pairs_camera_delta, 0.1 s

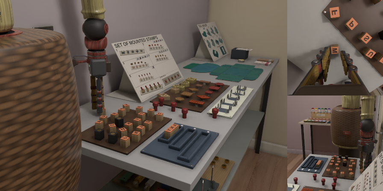R -165 37 1026, -1 95 31, 29 30 -91, 29. Camera 395, 1 -95 -32

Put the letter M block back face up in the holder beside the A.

position x=+0 y=+3 z=+1 rotation rx=+0.1 ry=+0.0 rz=+0.0 grip=-18
